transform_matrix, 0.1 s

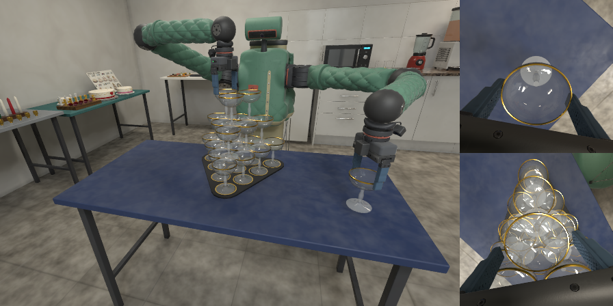R 692 -47 1066, 0 0 -100, -93 38 0, 102. L 912 448 859, 0 0 -100, 93 38 0, 90. Base. Camera 1589 241 1220, -87 -27 -42, -28 96 -3
right matrix: -0.376 -0.927 -0.004 0.692 -0.927 0.376 -0.005 -0.047 0.006 0.002 -1.000 1.066; gripper: 0.102
left matrix: -0.380 0.925 0.002 0.912 0.925 0.380 0.000 0.448 -0.001 0.002 -1.000 0.859; gripper: 0.090
base: 0.000 0.000 0.000

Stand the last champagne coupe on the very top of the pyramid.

right matrix: -0.376 -0.927 -0.004 0.691 -0.927 0.376 -0.004 -0.049 0.006 0.002 -1.000 1.081
left matrix: -0.379 0.925 -0.001 0.899 0.925 0.379 0.000 0.419 0.000 -0.001 -1.000 0.903; gripper: 0.086
